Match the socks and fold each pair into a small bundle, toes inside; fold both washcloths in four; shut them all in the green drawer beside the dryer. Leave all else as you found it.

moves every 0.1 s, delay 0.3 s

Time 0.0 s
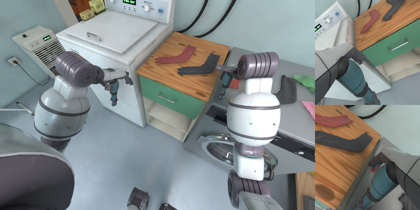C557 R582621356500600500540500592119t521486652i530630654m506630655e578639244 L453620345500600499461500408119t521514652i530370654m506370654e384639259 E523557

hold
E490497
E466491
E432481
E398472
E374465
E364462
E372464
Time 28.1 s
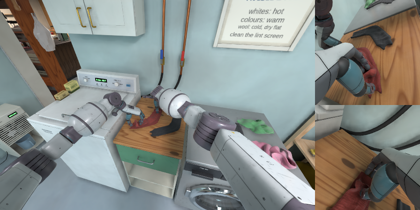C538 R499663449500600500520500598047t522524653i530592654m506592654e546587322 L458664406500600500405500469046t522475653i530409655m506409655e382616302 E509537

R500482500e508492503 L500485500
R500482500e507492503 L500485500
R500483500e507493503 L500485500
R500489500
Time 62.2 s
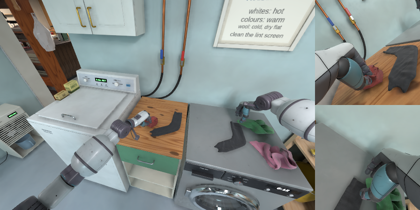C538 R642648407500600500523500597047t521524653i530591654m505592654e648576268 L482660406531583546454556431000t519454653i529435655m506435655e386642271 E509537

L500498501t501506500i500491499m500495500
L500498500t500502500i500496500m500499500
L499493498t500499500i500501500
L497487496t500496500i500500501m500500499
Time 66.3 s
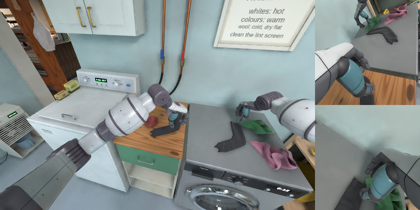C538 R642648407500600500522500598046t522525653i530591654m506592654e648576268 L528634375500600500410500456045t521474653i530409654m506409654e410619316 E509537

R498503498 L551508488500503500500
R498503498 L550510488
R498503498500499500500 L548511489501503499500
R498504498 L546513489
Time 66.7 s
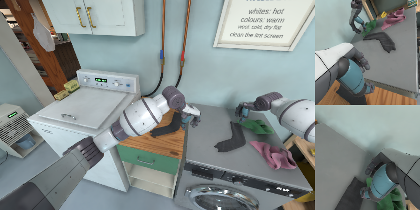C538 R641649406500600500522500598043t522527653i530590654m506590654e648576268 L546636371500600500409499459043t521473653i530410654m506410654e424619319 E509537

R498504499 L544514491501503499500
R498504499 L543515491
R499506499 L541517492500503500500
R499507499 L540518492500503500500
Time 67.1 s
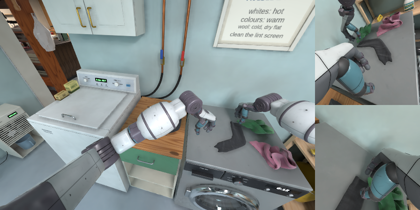C538 R640650406500600500521500598044t522526653i530590654m506590654e648577267 L565641367500600500407500462043t521473653i530410654m506410654e440621320 E509537

R500508500 L539519494
R500509500 L537522494501502499500
R500515500e498504502 L532526495
R500518500e498504502 L527528496500502499500
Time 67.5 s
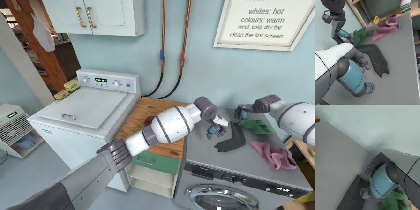C538 R640652405500600499521501598044t522526653i530590654m506590654e648578267 L582647363499600499406499466043t521473653i530410654m506410654e454621319 E509537

R500518500 L520527497e515502495
R500514500 L514520498e507497500
R500508500 L506510499e501496503
R499504500
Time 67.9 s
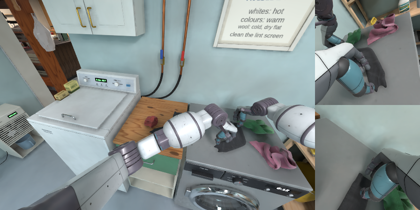C538 R639658405500600499521501598044t522526653i530590654m506590654e647579268 L595657361500600500405500468043t521473653i530410654m506410654e466622316 E509537

hold
L500499500
hold
L500501500
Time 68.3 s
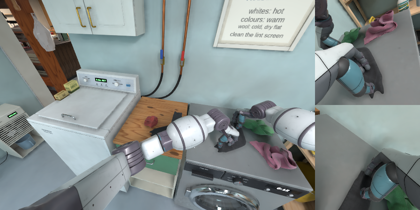C538 R639662405500600499521501598044t522526653i530590654m506590654e646580268 L599662360500600500405500469043t521473653i530410654m506410654e467621316 E509537

R500503500 L500503500
R500506500 L500506500
R500509499 L500508500
R500509500 L500508500
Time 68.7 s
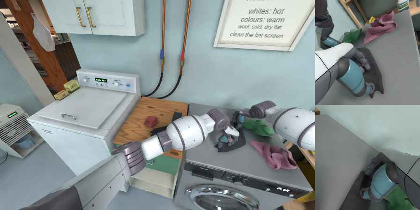C538 R639661405500600500521500598044t522526653i530590654m506590654e646580268 L599662360500600500405500469043t521473653i530410654m506410654e467622316 E509537

R500505500 L500506500
R500505500500499500500i500499500
hold
Rm500500501
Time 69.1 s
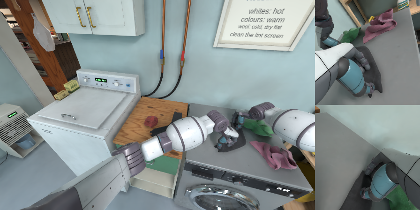C538 R639664405500600500521500598044t522526653i530590654m506590654e646582269 L599665360500600500405500469043t521473653i530410654m506410654e468622315 E509537

Lm500501500
Rm501501501
Rt500504500i500497500m500498501 Lt500497500i500503500m500504500
Rt500505500i500496500m500496501 L500503501t500496500i500504500m500505500
R500505499 L501503502i500504500
R500505498t500504500i500496500m500496500 L502503502t500497500i500504500m500505500
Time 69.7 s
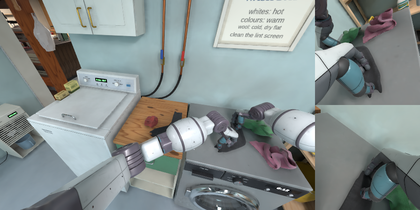C538 R640664406500600500520500598043t522526653i530589654m506589654e646582269 L599665360501600500405501469042t521473653i530410654m506410654e468623315 E509537

R500505497t500504500i500496500m500496500 L503503502t500497500i500504500m500505500
R500505497t500504500i500496500m500496500 L503503502i500504500e501493505
R500505497t500504500i500496500m500496501 L503503502t500497500i500504500m500505500e499490508
R500504497t500504500i500496500m500497501 L502503503t500497500i500504500m500505500e498489509
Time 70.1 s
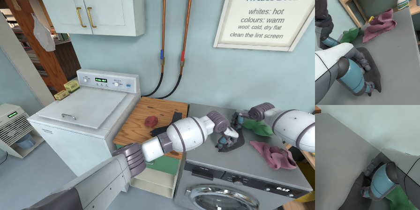C538 R639664405500600500520500598033t521531653i530584654m506584654e646582269 L600665361501600500405501469034t521470653i530415654m506416654e468623315 E509537

R500505497t500504500i500496500m500496500 L503503502t500497500i500504500m500505500e500494506
R500505497t500504500i500496500m500496500 L503503502t500496500i500504500m500505500
R500505497t500504500i500496500m500496500 L503503502t500496500i500504500m500505500
R500504497t500504500i500496500m500497501 L503503502t500496500i500504500m500505500e501493504
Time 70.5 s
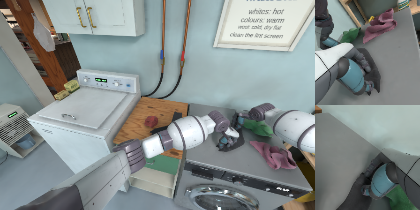C538 R639664404500600500520500598024t521535653i530579654m506579654e647582268 L601665361500600500405500469026t521467653i530420654m506422654e468620318 E509537

R500504497t500504500i500496500m500497501 L503503502t500496500i500504500m500505500e500490507
R500505497t500504500i500496500m500496500 L502503502t500496500i500503500m500505500e499489508
R500505497t500504500i500496500m500496500 L502503502t500496500i500503500m500505500e500494505
R500505496t500504500i500496500m500496500 L502503502t500496500i500503500m500505500
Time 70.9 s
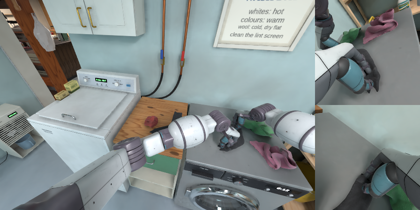C538 R639664403500600500520500598014t521540653i529575654m506574654e647582267 L602665361500600500405500469016t521463653i530425654m506428654e469618319 E509537

Rt500504500i500496500m500496501 L502503501t500496500i500503500m500505500
Rt500504500i500496500m500496501 Lt500495500i500503500m500505500
Rt500504500i500495500m500496500 L501503501t500495500i500503500m500505500
Rt500504500i500495500m500496500 Lt500495500i500503501
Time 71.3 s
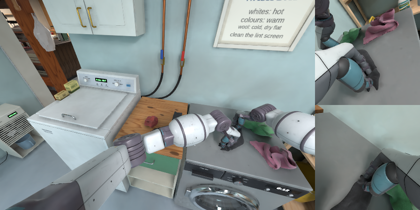C538 R639664402500600500520500598004t521545653i529570654m506568654e648581266 L603665362500600500405500469007t521459653i530429654m506434654e469615321 E509537

Rt500505500i500495500m500496500 Lt500495500i500503501
Rt500501499i500494499 Lt501495500i500504500
Rt501510497i500493497m500498499 Lt500494500i500506500
Rt502521493i500486495m500495497 Lt500493499i500506499
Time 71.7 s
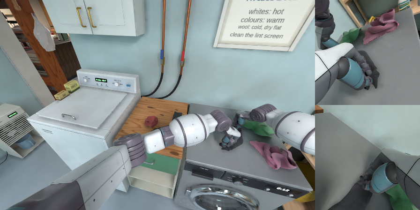C538 R639664402500600500520500598000t521546654i529566655m506564654e648581265 L603665362501600500405500469000t521455653i530433655m506439655e469615321 E509537

R501502499t504531489i499481492m501492496 L500501501t501489496i500507497m500504498
R501497500t504530488 L500496501t502478492i499515494m501507496
R501489500 L500488501t504469487i499521491m501510494
R500479501i498480491 L500477501m501510495
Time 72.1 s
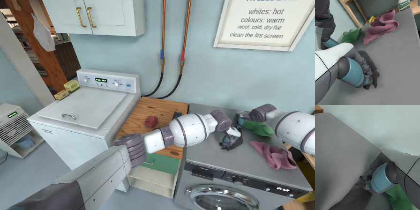C538 R639664402500600500520500598000t521547654i531564655m506562654e648581265 L603665362501600500405500469000t521453654i530435656m506438655e469614321 E509537

R498470500m500492496 L498469500
R495464500 L496464499
R493462500t503529488e505483499 L492462500
R489462502e504483501 L488461502
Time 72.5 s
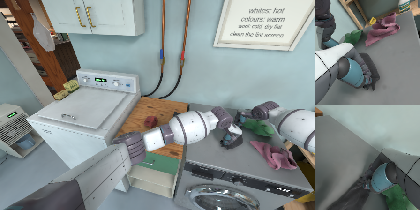C538 R638658401500600500520500598000t521548654i531564655m506562654e649580264 L603659362500600500405500469000t520452654i525435655m505440654e468613322 E509537

R485466503e502486503 L485466503
R481475503 L483475503
R480483504 L480483504
R479489505 L478490504
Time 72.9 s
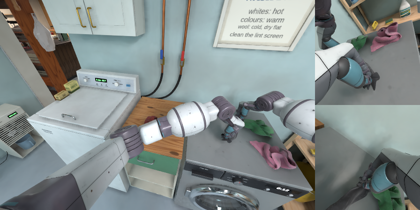C538 R635643402500600500520500598000t521548654i532564655m505561654e651574263 L599643362501600500405501468000t520452654i525435655m505440654e466608326 E509537

R476494506 L476494505e478497505
R473496507 L473496507
R470496509 L470495510
R467498510 L467497510
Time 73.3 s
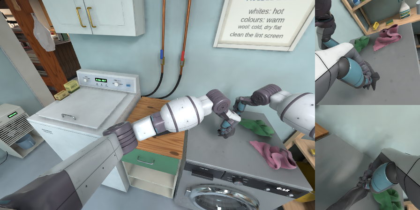C538 R627636403500600500520500598000t521548653i532564655m505561654e650572265 L591637364500600500405500468000t520452654i525435655m505440654e459606329 E509537

R463498512e488501519 L464498512
R461498513e486500521 L461498513
R460498513e485501522 L460499514
R461498513 L461499513
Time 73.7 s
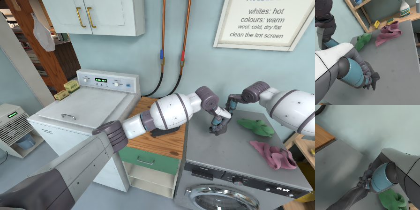C538 R615634407500600500520500598000t521548653i532564655m505561654e647573271 L579635367501600500405501469000t520452654i525435655m505440654e448605330 E509537

R466500511 L466501511
R473501510 L474499509
R483500507 L483499506
R492501503 L492501503500500501500
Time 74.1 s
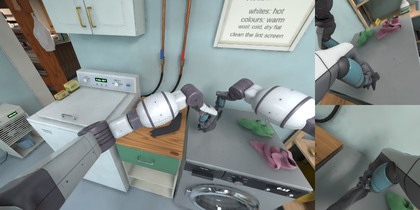C538 R599633412500600500520500598000t521548653i532564655m505561654e641573279 L563634372501600500405500469000t520452654i525435655m505440654e435606330 E509537

L498501501
hold
hold
hold
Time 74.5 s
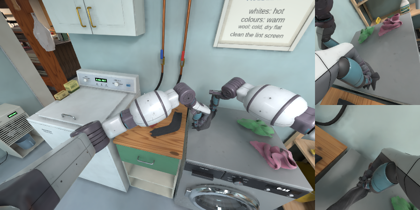C538 R593633414500600500520500598000t521548653i532564655m505561654e637574284 L557634375500600500405500469000t520452654i525435655m505440654e429605329 E509537

hold
hold
R493501500 L493500500
R484501500 L484500500
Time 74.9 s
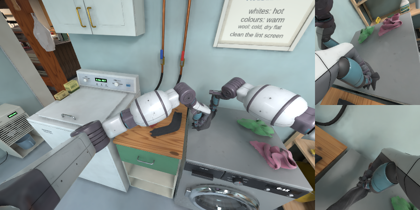C538 R593633414500600500520500598000t521548653i532564655m505561654e637574284 L557634375500600500405500468000t520452654i525435655m505440654e429605329 E509537

R473501501 L473501500
R467500502e489500513 L466501501e469499494
R462501502e486500515 L462502501
R461501503e484501516 L461501502
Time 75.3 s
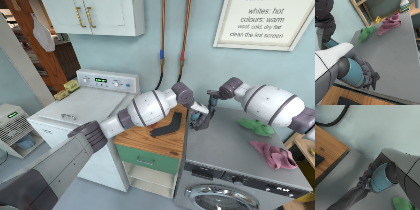C538 R589633415500600500520500598000t521548653i532564655m505561654e636575285 L553634375500600500405500468000t520452654i525435655m505440654e426605329 E509537

R462503502 L463503502
R465503502 L466503502
R468503503 L468504502
R471504503 L471504501
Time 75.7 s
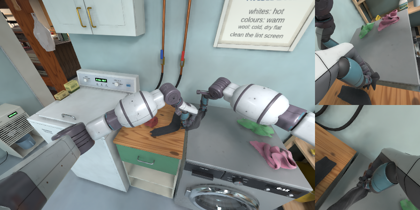C538 R574634416500600500520500598000t521548653i532564655m505561654e631575290 L539635376500600500405500468000t520452654i525435655m505440654e414605326 E509537

R474505503 L474504502
R477505502e487501511 L477505502
R479506502 L480506502
R482505502 L482506502
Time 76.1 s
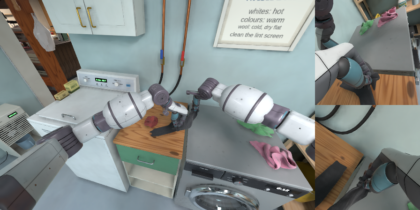C538 R562635417500600500520500598000t521548653i532564655m505561654e625578295 L526636376500600500405500468000t520452654i525435655m505440654e402606322 E509537

R485507502 L485507502
R488508502 L487508502
R491509501 L491509501
R493511501 L493512501
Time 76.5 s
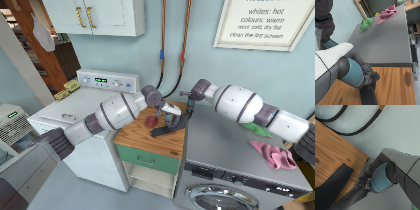C538 R553638418500600500520500598000t521548653i532564655m505561654e620579299 L518639377500600500405500468000t520452654i525435655m505440654e396606319 E509537

R494516504 L494517504
R493521507 L492521507
R489522511 L489521511
R485519514e481506512 L485519514
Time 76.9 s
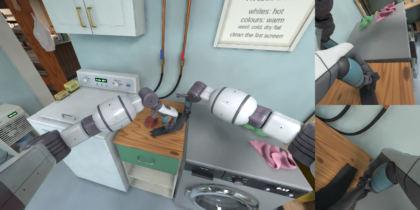C538 R550641418500600500520500598000t521548653i532564655m505561654e617581301 L514643378500600500405500468000t520452654i525435655m505440654e393607317 E509537

R484517515e479504513 L484517515
R485518514 L484519515
R486519513 L486518514
R487519513 L487519513
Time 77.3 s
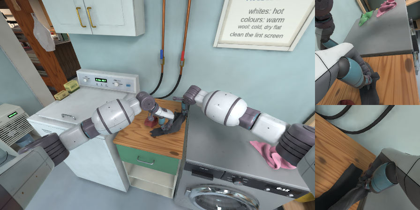C538 R545649423500600500520500598000t521548653i532564655m505561654e611585303 L510650382500600500405500469000t520452654i525435655m505440654e391608314 E509537

R488519511 L489519511
R491518509 L491518509
R494516506 L493516506e498501499
R496512504 L496512503
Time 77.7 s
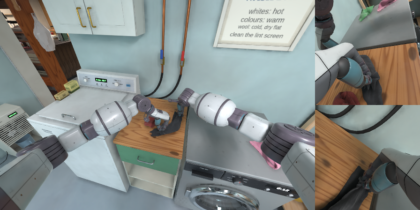C538 R539657428500600500520501598000t521548653i532564655m505561654e602588308 L504658388500600500405500469000t520452654i525435655m505440654e390610313 E509537

hold
R500502500 L500502500
hold
hold
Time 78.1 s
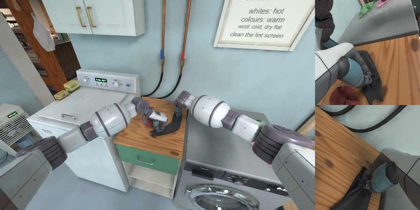C538 R537663430500600500520500598000t521548653i532564655m505561654e597590309 L502664390500600500405500469000t520452654i525435655m505440654e390610312 E509537

hold
hold
hold
R501500501t503524490i497486493m501496497 L499500500t504476490i504516493m502504496
R501500502t501506497i498502499m500509500 L499499500t503495497i504498499m501489500
